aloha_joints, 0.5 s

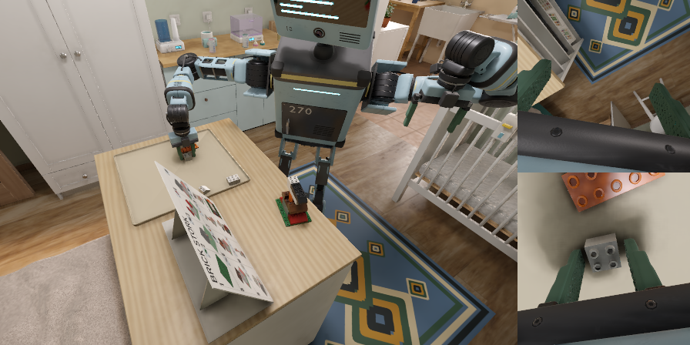R joints 127 103 -118 122 79 -78 -20, 303 -505 863, 0 0 -100, -65 76 0, 46. L joints 150 70 -86 120 -58 115 -123, 338 340 1185, 0 0 -100, 0 100 0, 110. Torso joints 429. Base. Camera 1100 17 1583, -72 -18 -67, -25 97 2
[2.614, 1.222, -1.496, 2.090, -1.019, 2.011, -2.138, 1.00, 2.209, 1.797, -2.055, 2.124, 1.385, -1.366, -0.348, 0.41, 0.429, 0.000, 0.000, 0.000]

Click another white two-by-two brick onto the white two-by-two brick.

[2.614, 1.222, -1.496, 2.090, -1.019, 2.011, -2.138, 1.00, 2.210, 1.798, -2.055, 2.124, 1.385, -1.367, -0.348, 0.00, 0.429, 0.000, 0.000, 0.000]
